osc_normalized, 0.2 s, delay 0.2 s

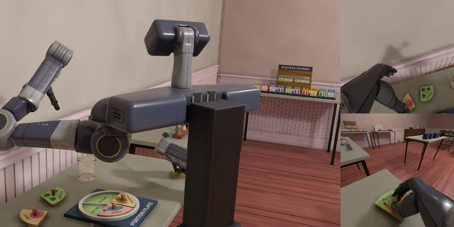R 480 -468 40, 49 -28 -83, -50 -87 0, 10, tips 15 33 124, 23 59 126, 6 56 125, -10 40 61, -21 40 55. L 495 229 434, 20 -26 -94, -80 -60 0, 96, tips 15 12 123, 21 -106 124, 4 -106 125, -13 -107 122, -28 -104 102. Base. Camera -729 762 716, 71 -67 -22, -68 -73 5

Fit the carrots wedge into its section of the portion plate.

[0.000, 0.002, 0.093, 0.000, 0.000, 0.000, 1.00, 0.000, 0.000, 0.000, 0.000, 0.000, 0.000, 0.000, 0.000, 0.000, 0.000, 0.000, 0.000, 0.000, 0.000, 0.000, 0.000, 0.000, 0.000, 0.000, 0.000, 0.000, -1.00, 0.000, 0.000, 0.000, 0.000, 0.000, 0.000, 0.000, 0.000, 0.000, 0.000, 0.000, 0.000, 0.000, 0.000, 0.000, 0.000, 0.000, 0.000]
